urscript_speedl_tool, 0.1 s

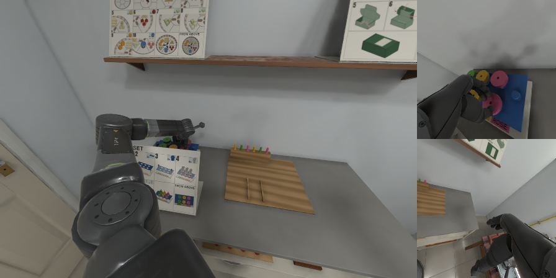R 427 76 -39, -1 100 0, 77 0 64, 96, tips 15 -12 123, 21 106 124, 4 106 125, -13 107 122, -28 104 102. L -154 542 677, 0 100 1, 57 1 -82, 18, tips 15 -31 124, 24 -64 125, 6 -63 125, -10 -40 65, -21 -39 59. Base. Head 50 35. Camera 663, 0 58 81, 100 0 0

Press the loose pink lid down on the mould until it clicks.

speedl(in_tool([0.014, 0.004, -0.001, 0.00, 0.00, 0.00]), a=5) # right
rq_move(0) # right
set_thumb([0.000, 0.000, 0.000]) # right
set_index([0.000, 0.000, 0.000]) # right
set_middle([0.000, 0.000, 0.000]) # right
set_ring([0.000, 0.000, 0.000]) # right
set_little([0.000, 0.000, 0.000]) # right
speedl(in_tool([0.101, 0.051, -0.152, 0.00, 0.00, 0.17]), a=5) # left
rq_move(194) # left
set_thumb([0.000, 0.011, 0.004]) # left
set_index([0.000, 0.000, 0.000]) # left
set_middle([0.000, 0.000, 0.000]) # left
set_ring([0.000, 0.000, 0.000]) # left
set_little([0.000, 0.000, 0.000]) # left
set_base([0.000, 0.000, 0.00])
set_head([0.00, 0.00])
